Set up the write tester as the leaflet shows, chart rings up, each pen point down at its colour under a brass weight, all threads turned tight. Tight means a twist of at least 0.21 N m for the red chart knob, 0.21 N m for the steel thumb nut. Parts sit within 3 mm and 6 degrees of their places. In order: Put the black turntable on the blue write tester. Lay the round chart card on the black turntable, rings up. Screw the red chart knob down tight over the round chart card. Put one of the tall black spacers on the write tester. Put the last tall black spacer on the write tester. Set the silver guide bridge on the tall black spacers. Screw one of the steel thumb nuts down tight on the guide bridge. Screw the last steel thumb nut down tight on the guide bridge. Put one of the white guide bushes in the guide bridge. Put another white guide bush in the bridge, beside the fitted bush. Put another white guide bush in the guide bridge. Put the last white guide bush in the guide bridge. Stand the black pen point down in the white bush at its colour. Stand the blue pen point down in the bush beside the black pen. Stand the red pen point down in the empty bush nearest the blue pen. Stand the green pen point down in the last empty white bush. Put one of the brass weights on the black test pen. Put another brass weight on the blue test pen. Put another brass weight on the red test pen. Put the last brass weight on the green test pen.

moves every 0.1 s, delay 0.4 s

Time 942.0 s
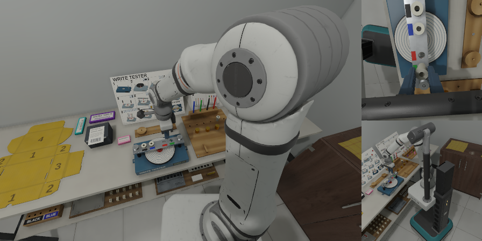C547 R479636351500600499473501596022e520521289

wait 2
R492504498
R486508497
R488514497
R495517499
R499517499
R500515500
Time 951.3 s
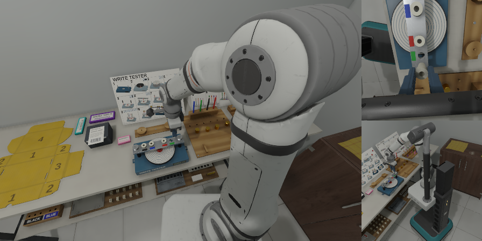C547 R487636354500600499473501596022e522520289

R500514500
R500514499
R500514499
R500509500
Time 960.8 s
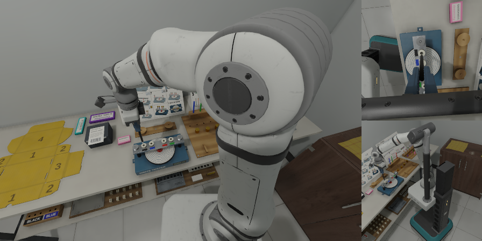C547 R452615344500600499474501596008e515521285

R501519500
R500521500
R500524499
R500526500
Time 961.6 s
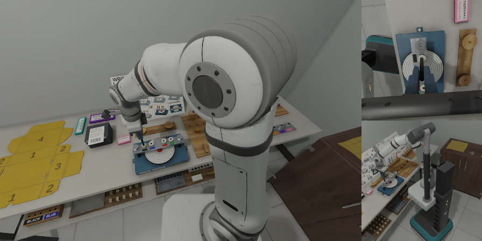C547 R452631344501600500473500596008e510523290

hold
hold
hold
R500500499
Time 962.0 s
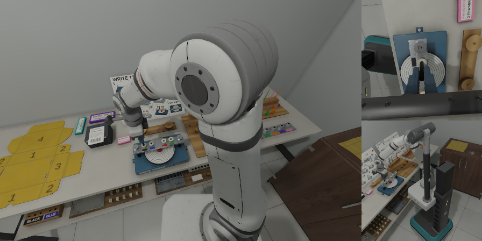C547 R452636344500600500473500596008e508524291

hold
R500500500500500500520
hold
hold
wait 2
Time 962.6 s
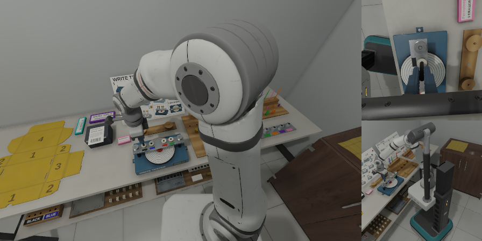C547 R452636343500600500473500596008e508524291

hold
hold
hold
R500491500
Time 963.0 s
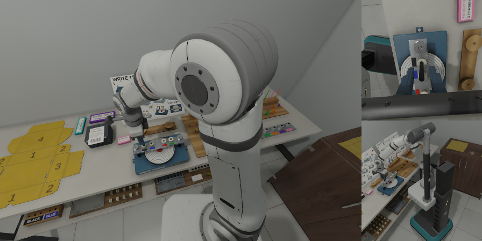C547 R452636344500600500473500596028e508524291

R502481501500500500497
R509474509
R517474519
R527485532
R535498541
R540506546
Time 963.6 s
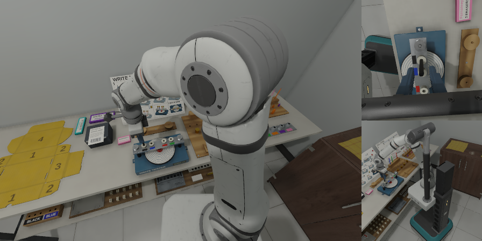C547 R453629345500600500473500596027e511522289

R540507547
R540507546
R540507546
R540507546
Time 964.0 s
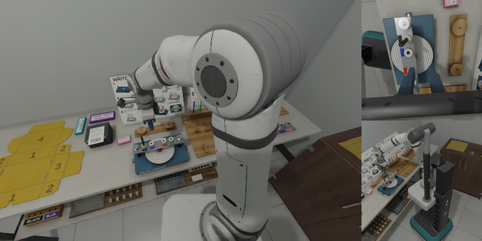C547 R467627361500600500473500596025e515523294

R540507546
R540506546
R540506547500500500500
R540506547
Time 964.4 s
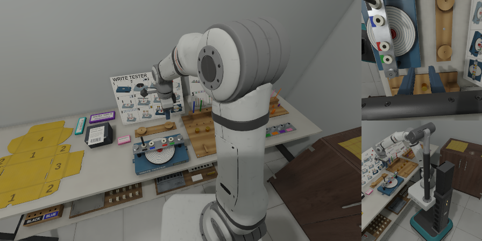C547 R483630380500600499473500596025e517526305

R539507546
R538506544
R535506541
R527505532
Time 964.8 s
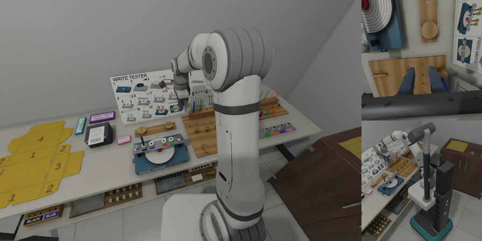C547 R500632399499600499473501596025e521532318

R518503521
R508500509
R503500502
hold
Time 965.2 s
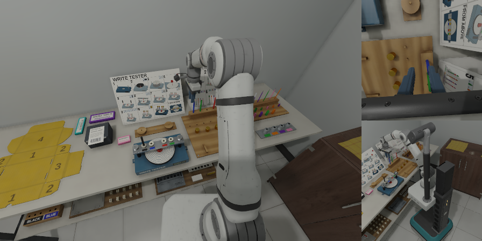C547 R514635416499600499473501596025e526540330

R500500500
R500501500
R499508500
R499516500499501499500
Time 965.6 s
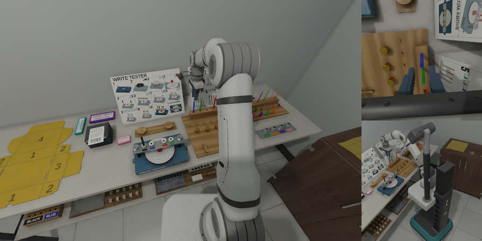C547 R517635419499600499473500596025e527542332

R499520501
R500521501
R500520499
R500517499
R500510500
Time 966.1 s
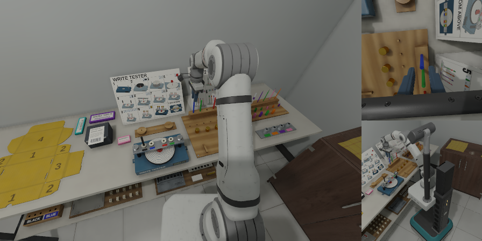C547 R517640419500600499474501596025e526544335

hold
hold
R500499499500500500482
hold
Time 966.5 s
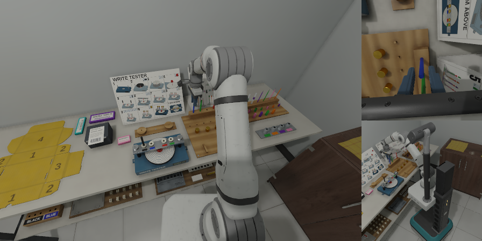C547 R517648419500600498474502596025e526546337

hold
hold
hold
hold
hold
